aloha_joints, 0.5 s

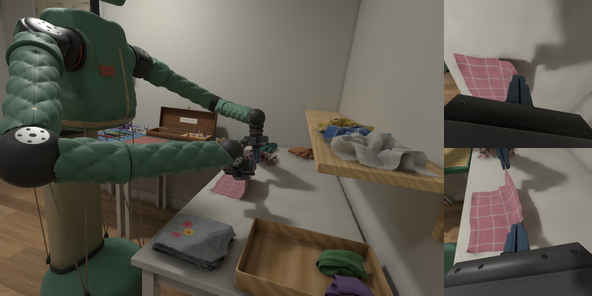R joints 56 38 -76 101 -94 40 -45, 765 21 874, 14 76 -64, 98 -3 18, 2. L joints 54 51 -67 106 -112 76 133, 766 243 878, 15 -19 -97, 98 -11 17, 2. Torso joints 751. Base. Camera 931 -850 1213, -29 92 -25, 94 32 8
[0.951, 0.895, -1.168, 1.850, -1.958, 1.325, 2.316, 0.02, 0.976, 0.671, -1.324, 1.757, -1.632, 0.707, -0.789, 0.02, 0.751, 0.000, 0.000, 0.000]

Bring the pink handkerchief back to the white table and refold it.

[0.816, 1.026, -1.144, 2.048, -2.174, 1.071, 2.360, 0.01, 0.886, 0.736, -1.333, 1.939, -2.061, 0.578, -0.616, 0.00, 0.751, 0.000, 0.000, -0.001]
